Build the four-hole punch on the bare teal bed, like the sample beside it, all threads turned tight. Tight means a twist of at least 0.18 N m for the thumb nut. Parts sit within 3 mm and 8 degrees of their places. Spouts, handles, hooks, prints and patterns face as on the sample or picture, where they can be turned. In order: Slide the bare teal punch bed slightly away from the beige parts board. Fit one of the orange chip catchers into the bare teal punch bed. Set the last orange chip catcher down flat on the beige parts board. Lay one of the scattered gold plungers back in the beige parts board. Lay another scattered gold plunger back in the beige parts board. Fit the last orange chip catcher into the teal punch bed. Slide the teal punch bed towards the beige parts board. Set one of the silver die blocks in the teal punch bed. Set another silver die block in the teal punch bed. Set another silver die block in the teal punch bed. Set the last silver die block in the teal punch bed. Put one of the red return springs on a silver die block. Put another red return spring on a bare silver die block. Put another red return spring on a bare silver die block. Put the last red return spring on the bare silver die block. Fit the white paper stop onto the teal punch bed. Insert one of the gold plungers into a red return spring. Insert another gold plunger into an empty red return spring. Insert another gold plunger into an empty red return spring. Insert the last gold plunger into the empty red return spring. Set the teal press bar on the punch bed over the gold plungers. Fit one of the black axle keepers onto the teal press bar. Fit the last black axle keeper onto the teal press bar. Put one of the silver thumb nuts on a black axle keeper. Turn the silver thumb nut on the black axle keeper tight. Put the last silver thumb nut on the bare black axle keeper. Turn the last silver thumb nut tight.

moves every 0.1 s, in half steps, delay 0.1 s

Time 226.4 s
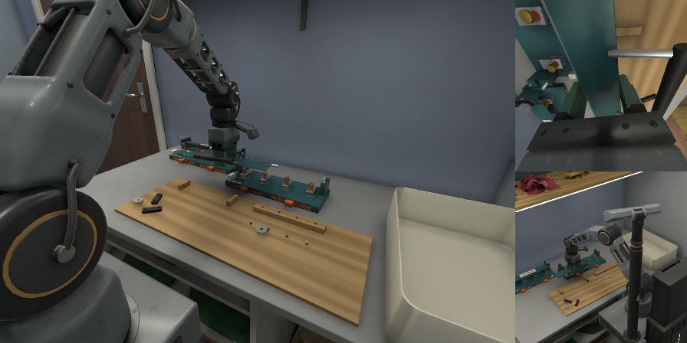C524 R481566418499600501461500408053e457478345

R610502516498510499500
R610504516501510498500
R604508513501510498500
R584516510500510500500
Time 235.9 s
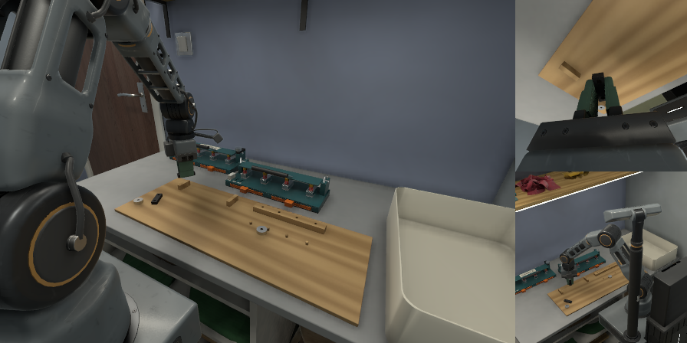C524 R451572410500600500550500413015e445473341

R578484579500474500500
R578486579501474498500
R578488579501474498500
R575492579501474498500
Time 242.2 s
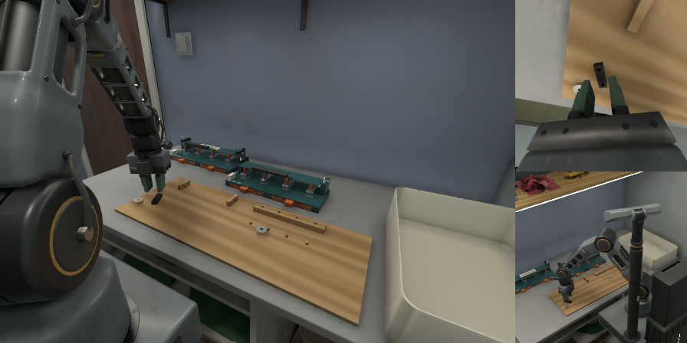C524 R427582402500600500600500502026e435474341

R500536500
R500542500
R500534500
R500518500
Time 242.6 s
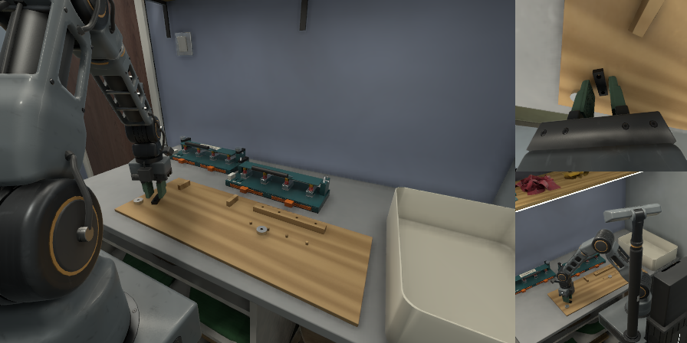C524 R427589402500600500600500502026e435476345

hold
hold
R500498500500500500484
hold
R500500500
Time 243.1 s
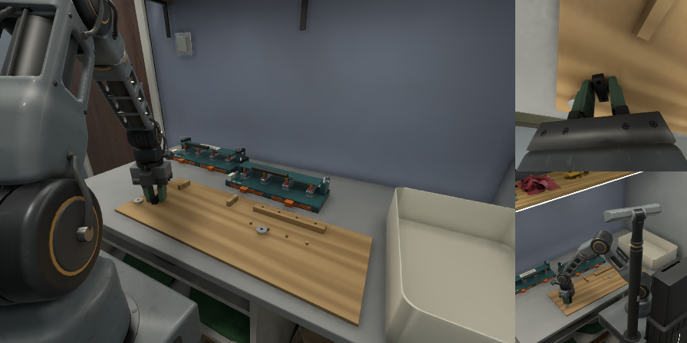C524 R427591403500600500600500502026e434478346

hold
hold
hold
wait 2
R503478500
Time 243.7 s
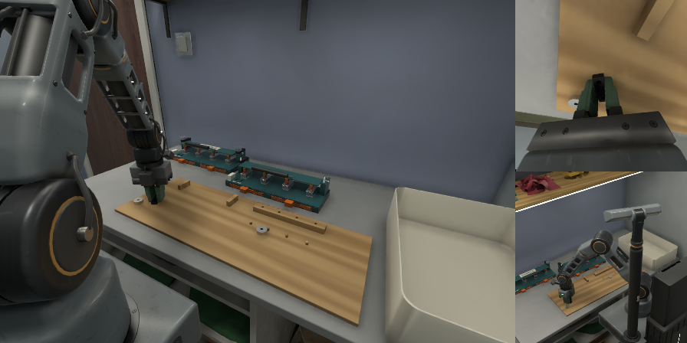C524 R427591403500600500600500502015e434478346

R510456500
R540444501500506500500
R572448506500510500500
R592458506500512500500
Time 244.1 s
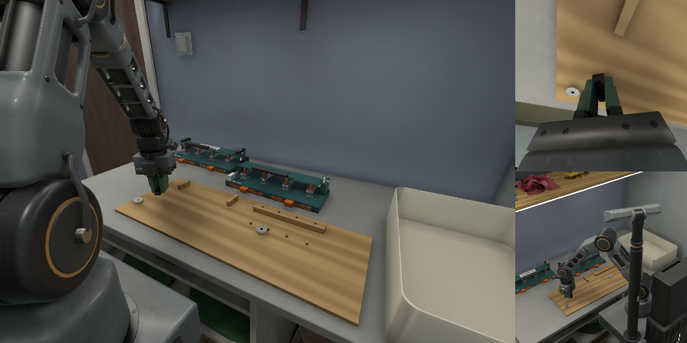C524 R433582403500600500600500499015e437474342

R599468507500512500500
R603474508500512500500
R603476508498512499500
R603478508500512497500
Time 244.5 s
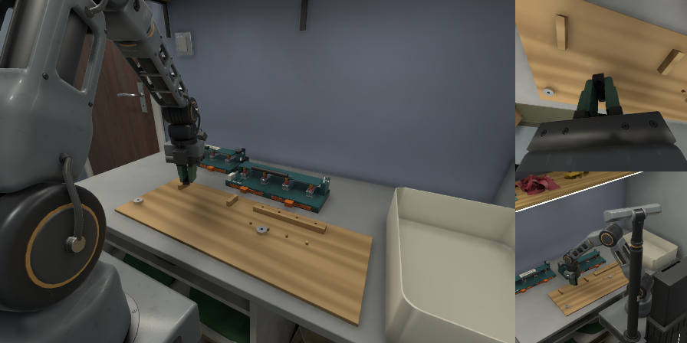C524 R454575404499600500599501490015e446472338

R603482508501512498500
R605482506500514500500
R605482506500514500500
R603484508500512497500
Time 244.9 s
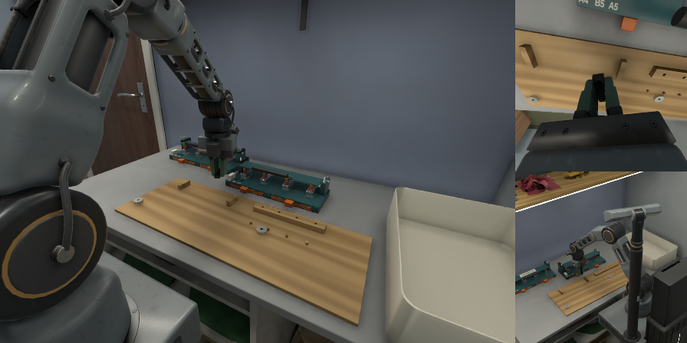C524 R477570406499600500598501480015e454473338

R603488508500512497500
R603490508500512500500
R603490508500512500500
R606490507501512498500
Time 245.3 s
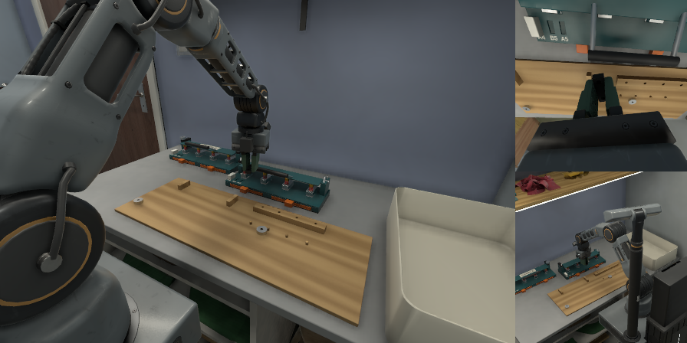C524 R503567407499600499595500470015e466478341

R606492507501512498500
R606494507500512500500
R603498508500512500500
R603500508501512498500
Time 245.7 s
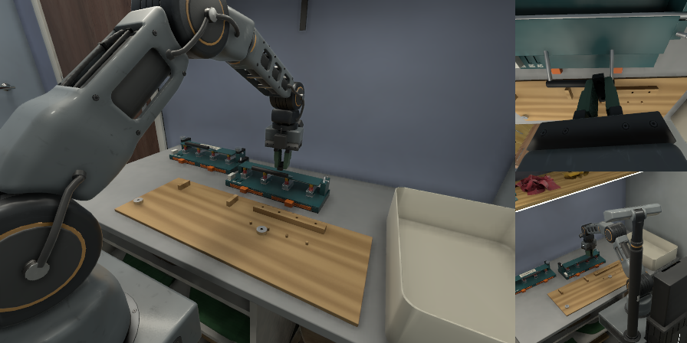C524 R523566408499600500593501462015e475485344

R603500508500512497500
R601504508498512499500
R595510509500512500500
R576516507501512498500
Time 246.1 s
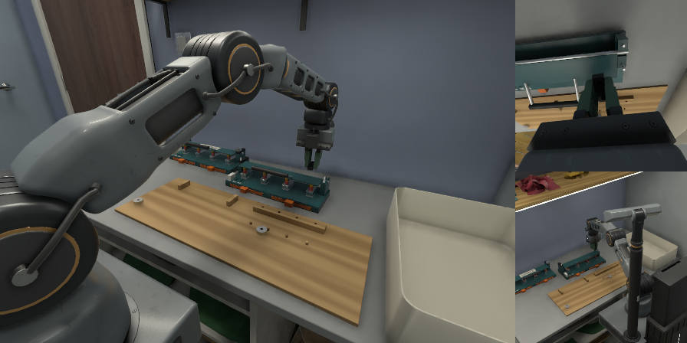C524 R545566410499600499589500454015e487500348

R553522504501512498500
R526516503501508498500
hold
hold
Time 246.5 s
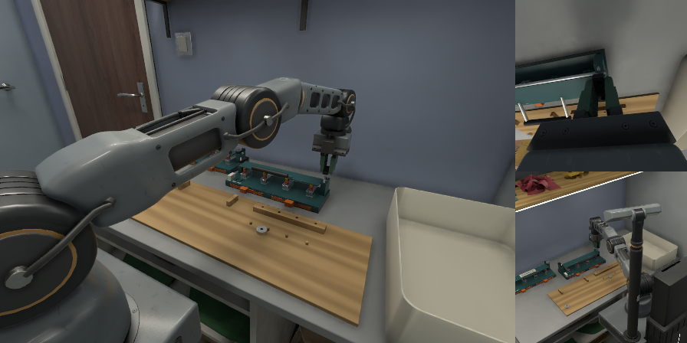C524 R555570410500600500585500448015e495518350

hold
hold
R499504502
R499508502
R500510500
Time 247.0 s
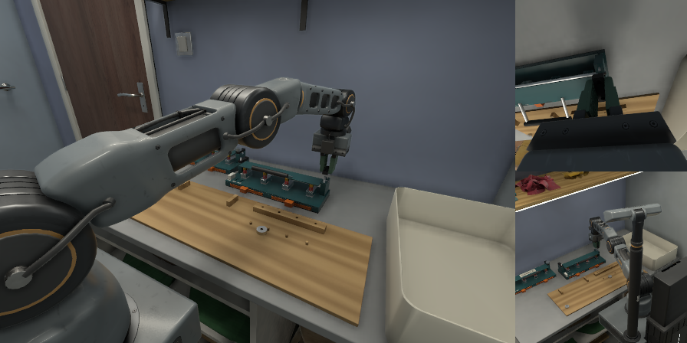C524 R555571411500600500585500448015e495518351

R500508500
R500510500
R500512500
R500512500
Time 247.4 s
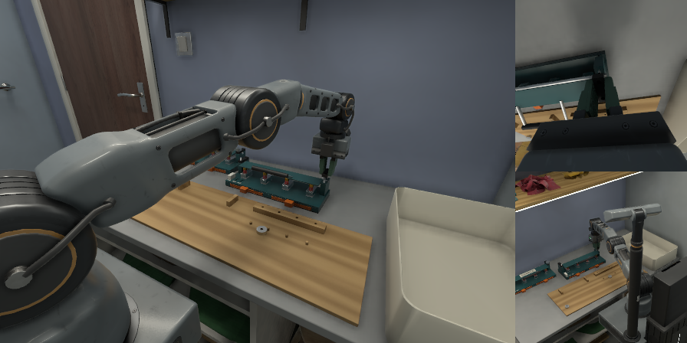C524 R555573411500600500585500448015e495518351

R500510500
R500510500
R500510500
R500512500
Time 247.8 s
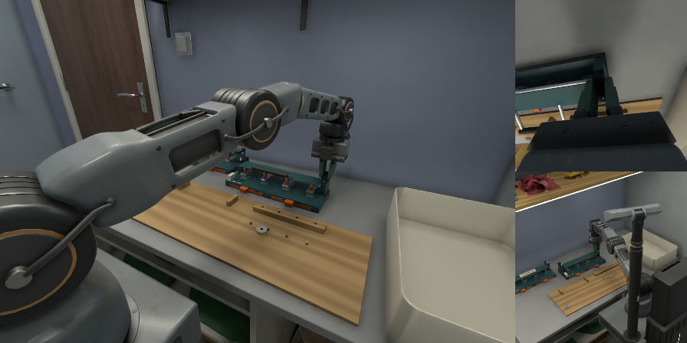C524 R555575411500600500585500448015e495519351

R500512500
R500512500
R500508500
R500504500
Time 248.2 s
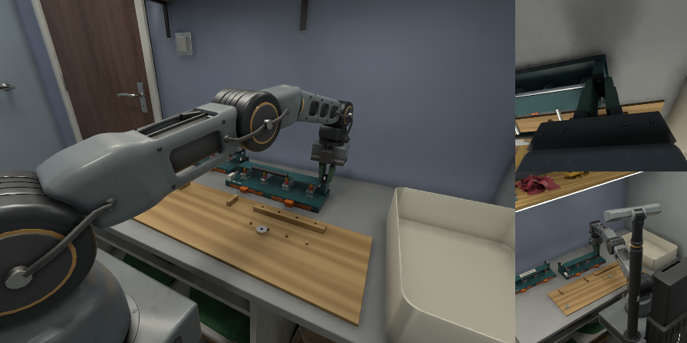C524 R555578411500600500585500448015e495519351

hold
hold
hold
R500500500
hold
hold
hold
R500500500500500500510
R500500500500500500507
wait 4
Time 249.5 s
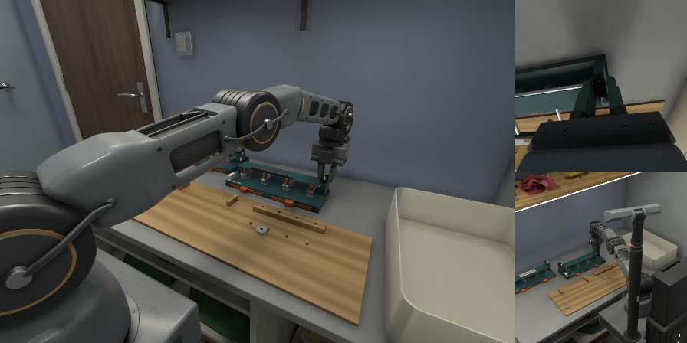C524 R555578410500600500585500448022e495519351

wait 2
R500478500
R497458498500500500514
R484456485500502500500
R470468471500506500500
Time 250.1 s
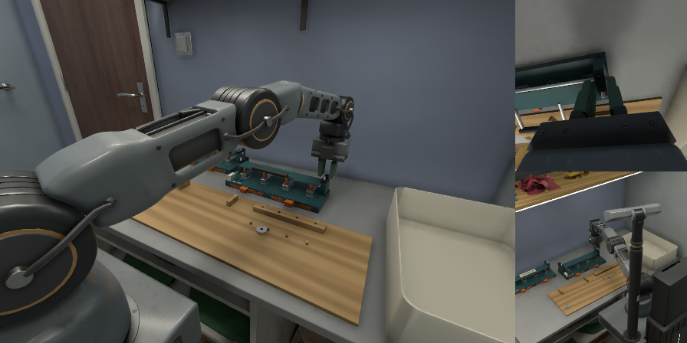C524 R554573410500600500585500448022e495517350

R459472462500506500500
R444484451500506500500
R432500438500508500500
R425510428499510502500
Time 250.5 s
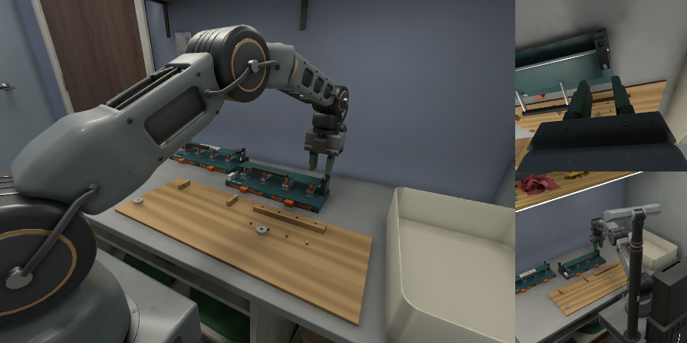C524 R546568403500600500583500445036e488496344

R425516428499510502500
R423520429499510502500
R425520431499510502500
R426522432499508502500
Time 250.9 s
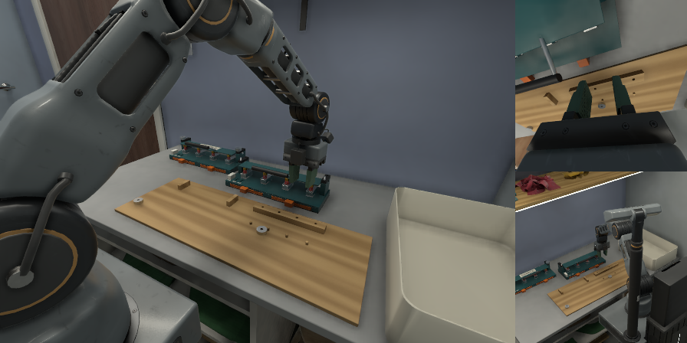C524 R529570388501600500579500439036e478479334

R426524432499508502500
R425526431
R431528435
R444532448
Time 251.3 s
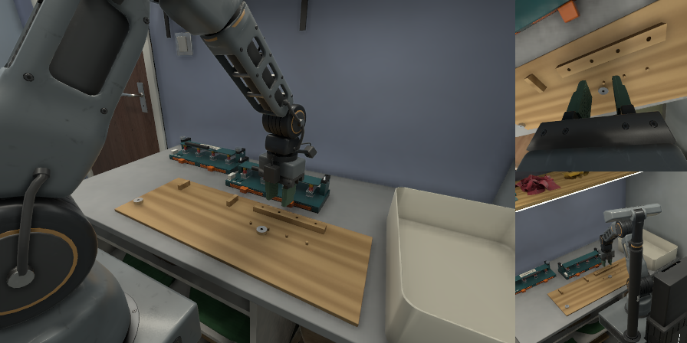C524 R513575373500600500575500434036e469470326

R460532463
R479522481
hold
hold
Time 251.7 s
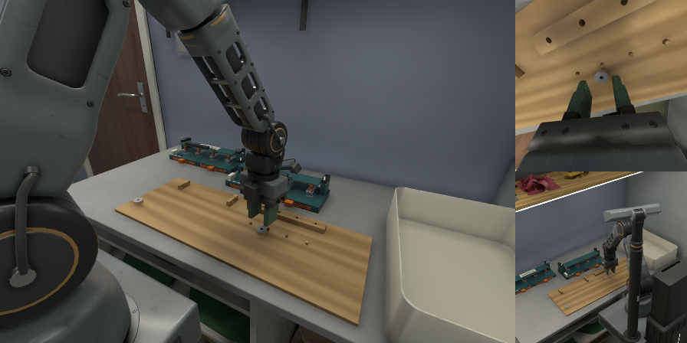C524 R504581365500600500575500434036e466468323

R500500500
R500502500
R500520500500502500500
R500540500
R501546498
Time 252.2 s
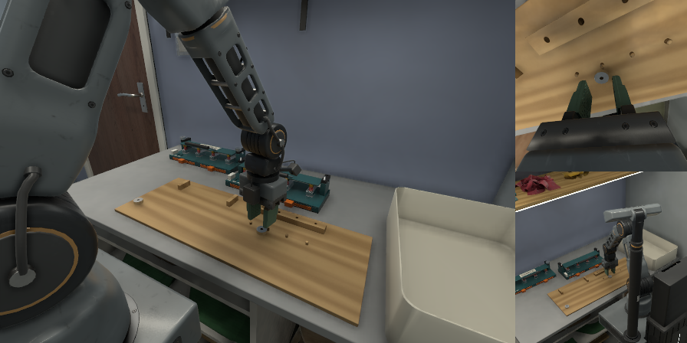C524 R504583364500600500575500434036e467469324

R501538498
R500522500
hold
hold
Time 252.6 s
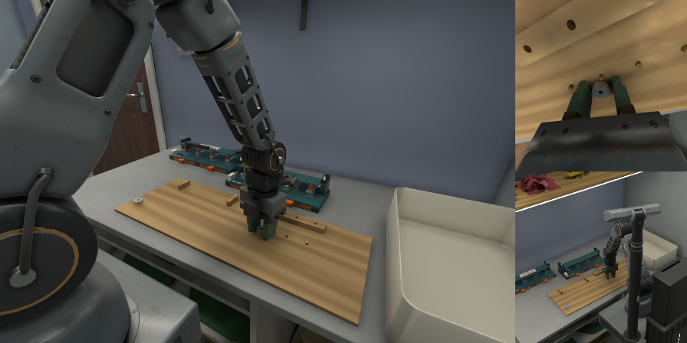C524 R504591364500600500575500434036e471472328

R500498500500500500483
hold
R500500500
hold
hold
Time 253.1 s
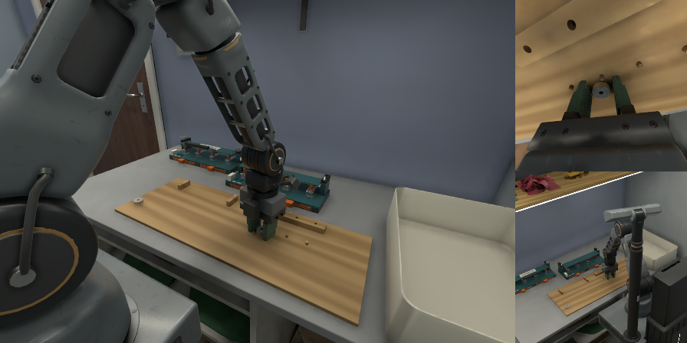C524 R504591364500600500575500434031e471472328

hold
hold
hold
R500478500
R505454504500496500500
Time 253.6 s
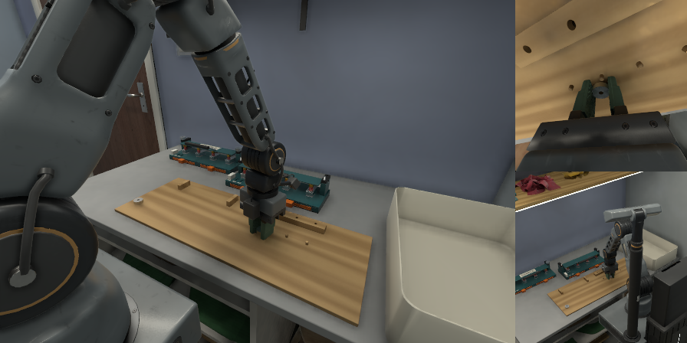C524 R504591364500600500575500434023e471472328

R518438516500480500500
R536432531500464500500
R554442548498456499500
R565456559498454499500
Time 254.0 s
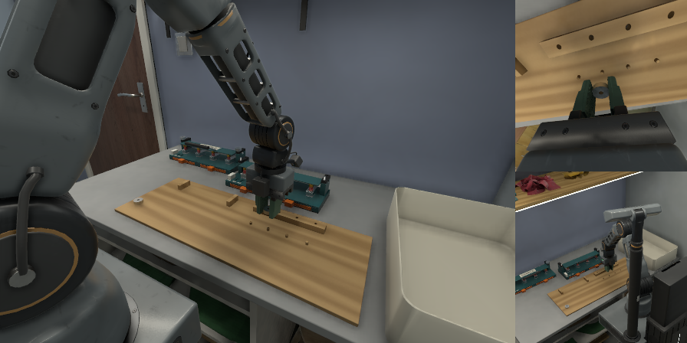C524 R510577369500600500586500449023e467469324

R572470564500454500500
R576476565500452500500
R576480565500454500500
R575484567500454500500
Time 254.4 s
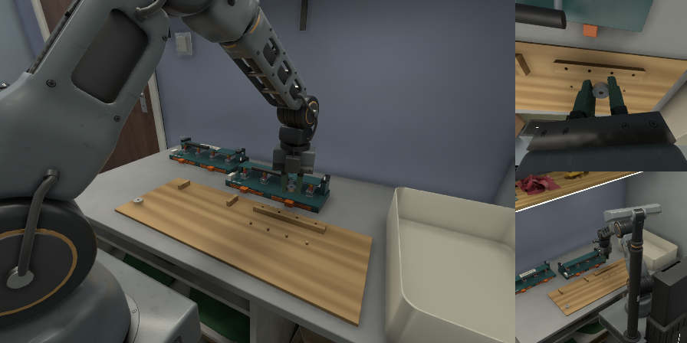C524 R528570385500600499599500486023e476477333

R575486567501454498500
R575490567501454498500
R575494567501454498500
R570500563501454498500
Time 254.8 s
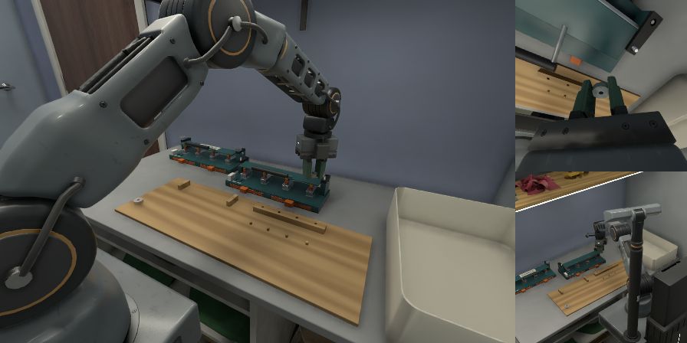C524 R542568397500600499599500516023e484488340

R554510551501454498500
R535518533501458498500
R518512516501474498500
R506504505500490500500
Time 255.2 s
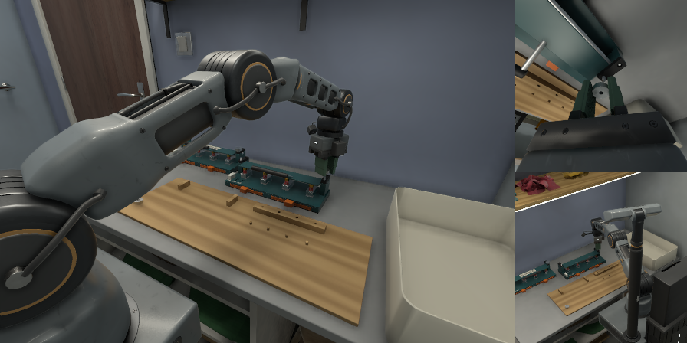C524 R552570406500600499588500547023e492506347

hold
hold
R502502501
R500506503
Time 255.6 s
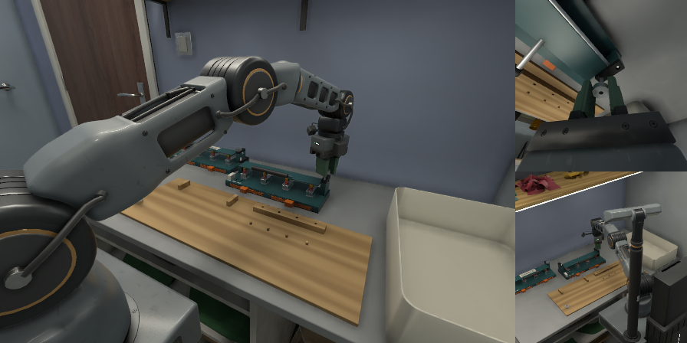C524 R552570407500600499587500548023e493508348

R499510502
R500508500
R500508500
R500512500
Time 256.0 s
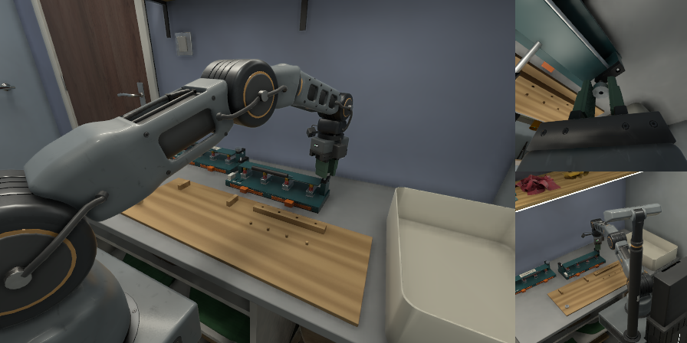C524 R552572407500600499588500548023e493509348

R500512500
R500510500
R500506500
hold
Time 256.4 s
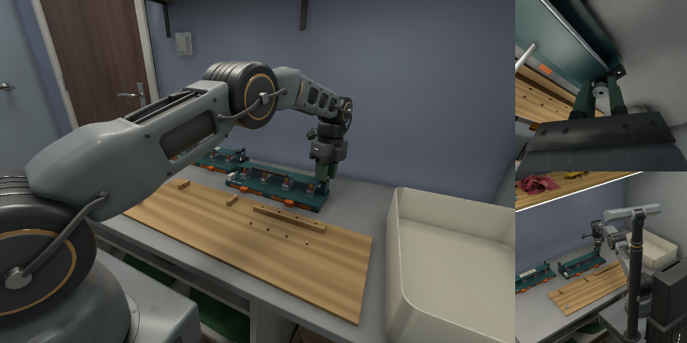C524 R552575407500600499588500548023e493509348

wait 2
R500502500500542500500
R500502500501584498500
R500502500501600498500
R500502500500604500500
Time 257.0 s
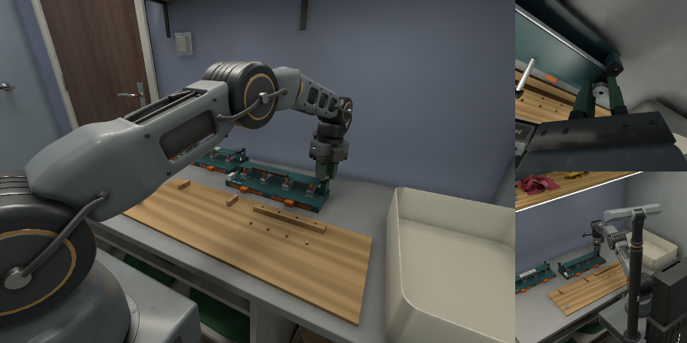C524 R552575407500600499598500520023e493509348

R500502500500604500500
R500502500501600498500
R500502500501600498500
R500502500500602500500
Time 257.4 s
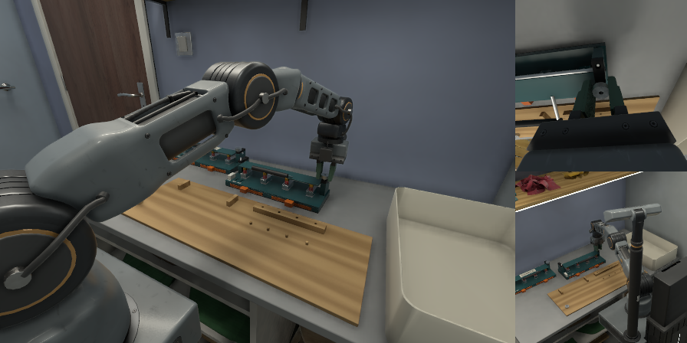C524 R552575407500600499584500446023e493509348

R500502500500602500500
R500502500500602500500
R500502500500602500500
R500502500500602500500
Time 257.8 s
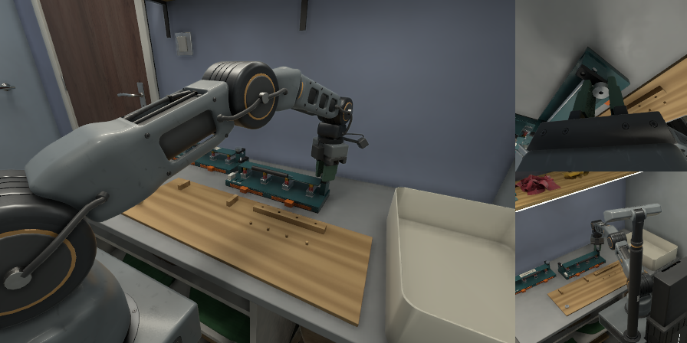C524 R552575407500600500524500403023e493509348

R500502500500602500500
R500502500500604500500
R500502500500604500500
R500502500500602500500
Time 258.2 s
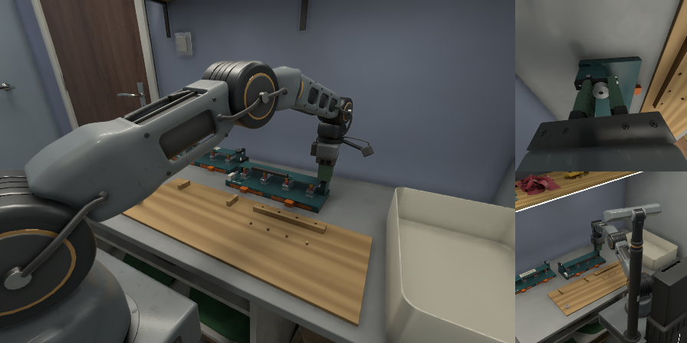C524 R552575407500600500450500413023e493509348

R500502500500602500500
R500502500500602500500
R500502500500602500500
R500502500500602500510
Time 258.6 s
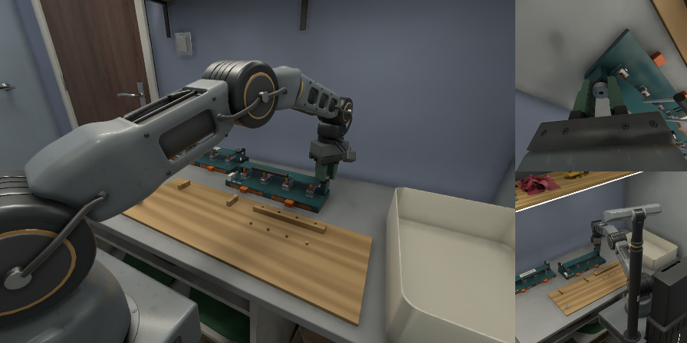C524 R552575407500600500404500472023e493509348

R500502500500602500509
R500502500500596500500
R500502500500560500500
hold
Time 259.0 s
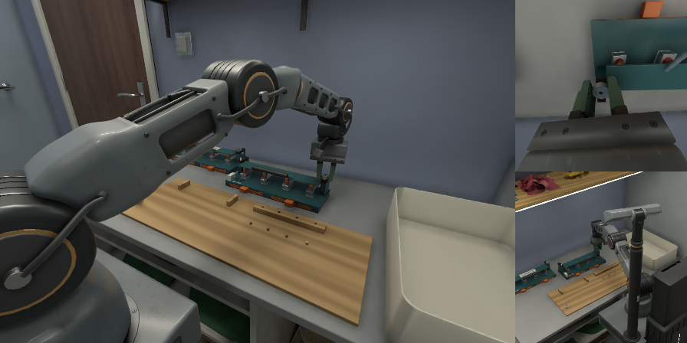C524 R552575407500600500411500545028e493509348

R500498500500502500500
hold
hold
R500500500
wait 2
R500500500500454500500
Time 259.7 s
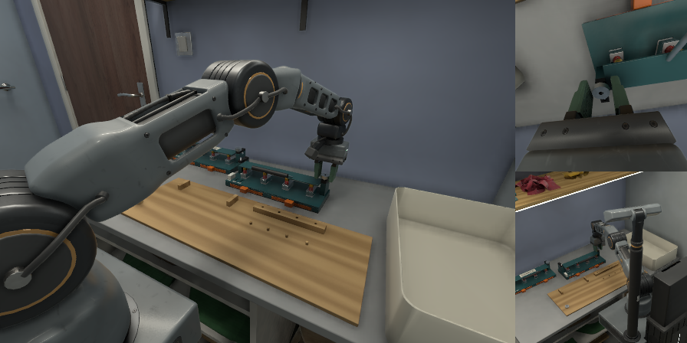C524 R552575407500600500415500553032e493509348

R500500500500408500500
R500500500500390500500
R500500500500390500500
R500500500500388500500
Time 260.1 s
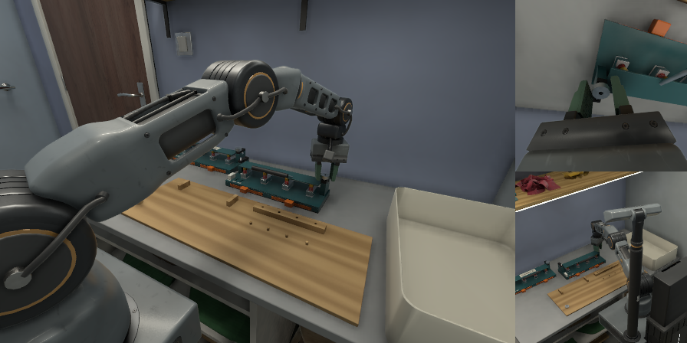C524 R552575407500600500400500502032e493509348

R500500500500390500500
R500500500500390500500
R500500500500390500500
R500500500500388500500
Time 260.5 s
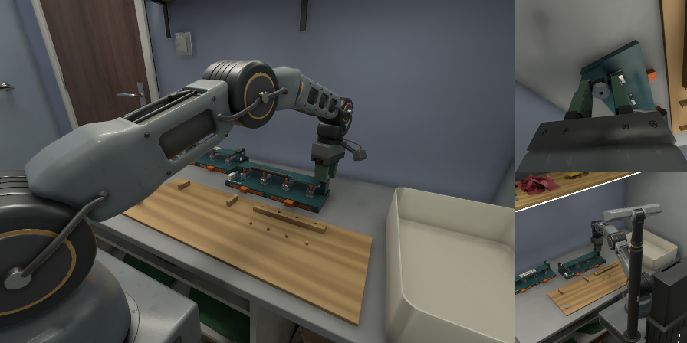C524 R552575407500600500439500421032e493509348

R500500500500386500500
R500500500500388500500
R500500500500390500500
R500500500500388500500
